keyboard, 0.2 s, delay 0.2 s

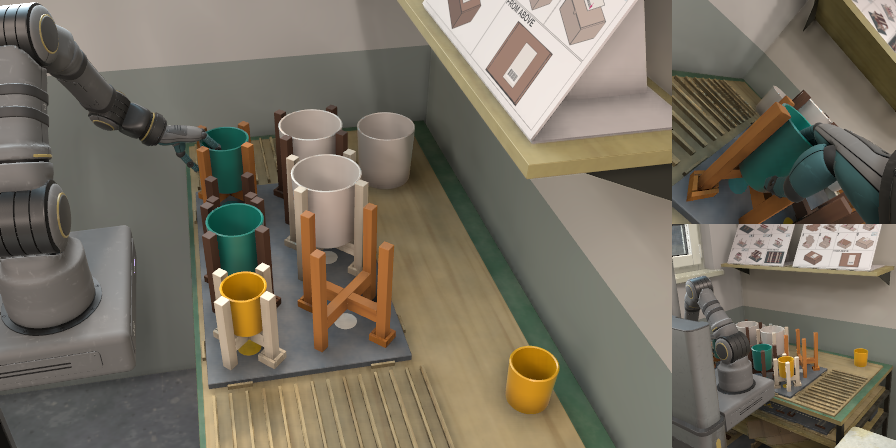R -271 793 1285, 29 95 8, 94 -30 17, 24, tips 13 22 105, 20 58 105, 6 59 105. Base. Camera 929, 0 59 81, 100 1 0

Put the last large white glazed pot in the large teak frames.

> a1 r7 w1
